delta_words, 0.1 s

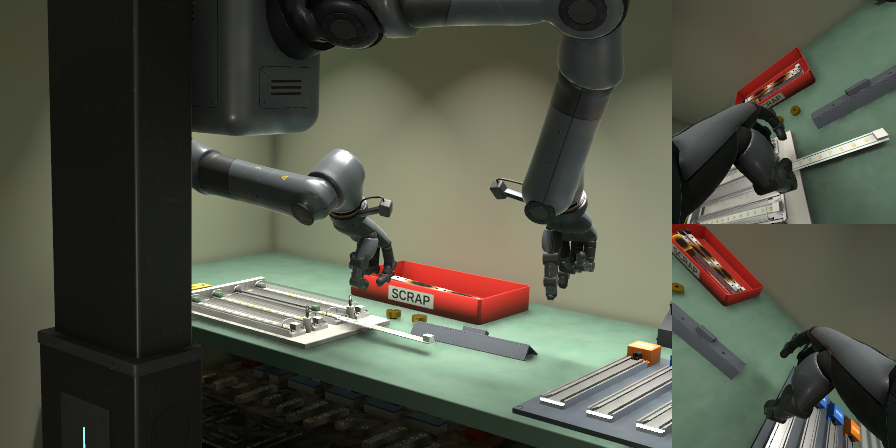R 357 338 1502, -1 100 -1, 52 1 85, 46, tips 17 4 122, 27 89 124, 6 44 75, -13 40 66. L 66 383 1652, -3 100 -3, -49 -4 -87, 16, tips 17 -24 108, 26 -68 109, 6 -44 75, -13 -40 66. Base. Camera 1331, 0 16 99, 100 -2 0

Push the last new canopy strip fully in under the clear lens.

R open 1t500500501i500499500m500500500r500500499 L right 0 open 2t500502504i500496506m500500505r500500500 B500500500
